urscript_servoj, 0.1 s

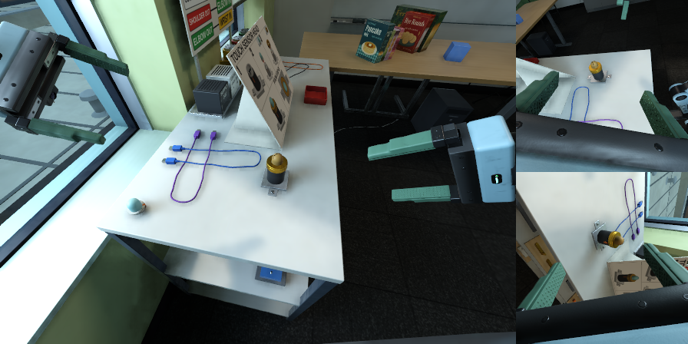R joints 57 76 -6 138 -78 62 73, 412 -226 186, 39 67 -63, 15 63 76, 106. L joints 89 47 -20 101 -61 87 -65, 504 207 277, 4 -91 -42, -89 16 -43, 110. Torso joints 330. Base. Camera 217 -4 428, 66 -3 -75, -5 -100 0
servoj([1.0009, 1.3190, -0.1054, 2.4148, -1.3689, 1.0908, 1.2687]) # right
rq_move(9) # right
servoj([1.5453, 0.8168, -0.3451, 1.7594, -1.0713, 1.5116, -1.1336]) # left
rq_move(0) # left
set_torso([0.330])
set_base([0.000, 0.000, 0.0000])

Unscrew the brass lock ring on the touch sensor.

servoj([1.2055, 1.1855, -0.2890, 2.3836, -1.4535, 1.2226, 1.4444]) # right
servoj([1.5464, 0.8171, -0.3443, 1.7598, -1.0703, 1.5118, -1.1327]) # left
